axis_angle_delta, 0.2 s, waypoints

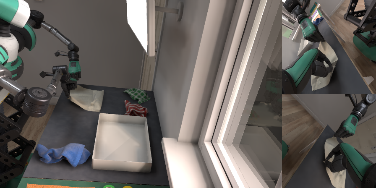R 368 94 58, 17 0 -98, 3 100 1, 0, tips 16 39 122, 17 53 123, 7 45 64, -10 42 57, -21 41 52. L 369 260 56, 15 1 -99, -7 100 0, 0, tips 15 -41 123, 16 -54 124, 7 -45 63, -10 -43 56, -22 -42 51. Base. Camera 620 -1323 808, 10 89 -44, 99 -5 13

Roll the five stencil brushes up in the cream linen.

right position: 1.8 -0.1 2.0; rotation: 0.03 0.99 -0.14 2.3; thumb: 0.0 0.1 0.0; index: 0.0 -0.2 -0.1; middle: 0.0 0.0 0.0; ring: 0.0 0.0 0.0; little: 0.0 0.0 0.0
left position: 1.7 0.0 1.9; rotation: 0.02 1.00 0.01 2.3; thumb: 0.1 -0.3 -0.1; index: 0.0 0.3 -0.1; middle: 0.0 0.0 0.0; ring: 0.0 0.0 0.0; little: 0.1 0.1 0.1
base: 0.0 0.0 0.0
